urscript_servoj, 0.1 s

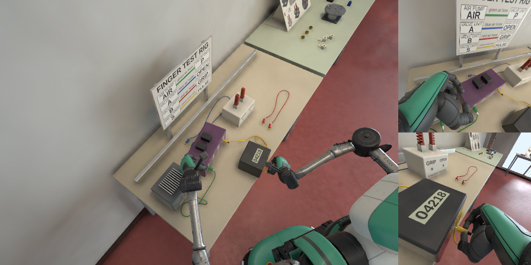R joints 90 13 -108 104 -139 95 -24, 479 30 35, 30 24 -92, 64 -77 1, 0, tips 17 35 106, 19 55 108, 7 45 63, -10 43 56, -22 42 51. L joints 84 86 -68 101 -86 53 -125, 551 372 251, 18 -61 -77, -90 -43 13, 12, tips 17 -28 106, 17 -66 108, 7 -44 74, -10 -40 66, -21 -39 60. Torso joints 238. Base. Camera 129 508 1185, 51 -17 -85, -38 -92 -5
servoj([1.5768, 0.2236, -1.8841, 1.8094, -2.4318, 1.6497, -0.4240]) # right
rq_move(255) # right
set_thumb([0.017, 0.035, 0.106]) # right
set_index([0.019, 0.055, 0.108]) # right
set_middle([0.007, 0.045, 0.063]) # right
set_ring([-0.010, 0.043, 0.056]) # right
set_little([-0.022, 0.042, 0.051]) # right
servoj([1.4612, 1.5005, -1.1793, 1.7595, -1.4936, 0.9223, -2.1841]) # left
rq_move(224) # left
set_thumb([0.017, -0.028, 0.106]) # left
set_index([0.017, -0.066, 0.108]) # left
set_middle([0.007, -0.044, 0.074]) # left
set_ring([-0.010, -0.040, 0.066]) # left
set_little([-0.021, -0.039, 0.060]) # left
set_torso([0.238])
set_base([0.000, 0.000, 0.0000])

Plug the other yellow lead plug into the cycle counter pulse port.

servoj([1.5742, 0.2246, -1.8793, 1.8007, -2.4323, 1.6361, -0.4263]) # right
rq_move(254) # right
set_thumb([0.021, 0.058, 0.091]) # right
set_index([0.024, 0.033, 0.091]) # right
set_middle([0.007, 0.044, 0.063]) # right
set_little([-0.021, 0.042, 0.051]) # right
servoj([1.4605, 1.4981, -1.1799, 1.7550, -1.4924, 0.9220, -2.1869]) # left
rq_move(225) # left
set_ring([-0.010, -0.041, 0.065]) # left
set_little([-0.021, -0.039, 0.059]) # left
set_base([0.000, 0.000, -0.0001])
